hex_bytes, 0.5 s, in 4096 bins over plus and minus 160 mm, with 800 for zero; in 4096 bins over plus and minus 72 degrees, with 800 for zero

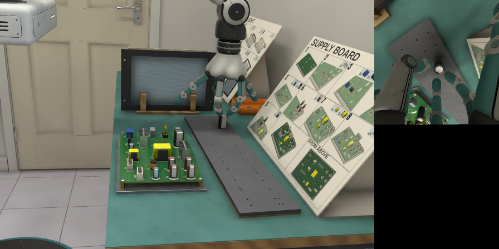R 115 310 937, 0 100 0, 29 0 -96, 31, tips 0 -23 147, 113 -37 129, 14 19 147, -14 19 146, -113 -37 129. Base. Camera 376, 2 36 93, 100 -7 0

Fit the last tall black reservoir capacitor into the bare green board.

8208308F4800800800CF0800800800800800800800800800800800800800800800800800800
